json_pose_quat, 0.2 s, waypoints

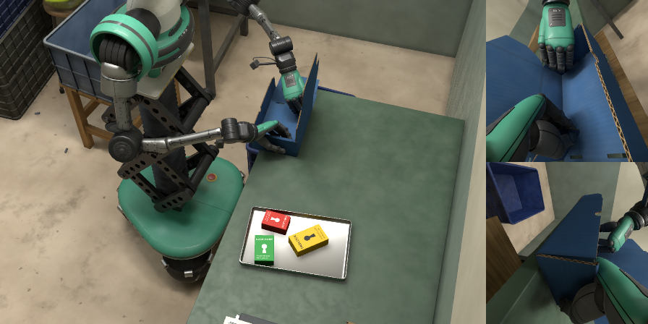R 482 -94 875, 75 4 -66, -6 100 -1, 5, tips 12 35 123, 21 55 123, 4 55 125, -12 56 121, -28 55 110. L 465 83 879, 27 12 -95, -46 89 -2, 0, tips 16 -38 124, 22 -51 126, 2 -47 124, -12 -45 120, -26 -47 109. Base. Camera 920 -1360 2409, -27 58 -77, 92 39 -3
{"right": {"position": [0.482, -0.094, 0.875], "rotation": [0.413, -0.031, 0.910, 0.007], "gripper": 0.005, "thumb": [0.012, 0.035, 0.123], "index": [0.021, 0.055, 0.123], "middle": [0.004, 0.055, 0.125], "ring": [-0.012, 0.056, 0.121], "little": [-0.028, 0.055, 0.110]}, "left": {"position": [0.465, 0.083, 0.879], "rotation": [0.148, -0.235, 0.960, 0.028], "gripper": 0.000, "thumb": [0.016, -0.038, 0.124], "index": [0.022, -0.051, 0.126], "middle": [0.002, -0.047, 0.124], "ring": [-0.012, -0.045, 0.120], "little": [-0.026, -0.047, 0.109]}, "base": [0.000, 0.000, 0.000]}

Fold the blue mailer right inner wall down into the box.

{"right": {"position": [0.483, -0.092, 0.858], "rotation": [0.425, -0.036, 0.905, 0.011], "gripper": 0.000, "thumb": [0.013, 0.036, 0.123]}, "left": {"position": [0.467, 0.080, 0.879], "rotation": [0.148, -0.232, 0.961, 0.027], "thumb": [0.020, -0.075, 0.104], "index": [0.018, -0.026, 0.114], "middle": [0.005, -0.041, 0.120], "little": [-0.027, -0.047, 0.109]}}
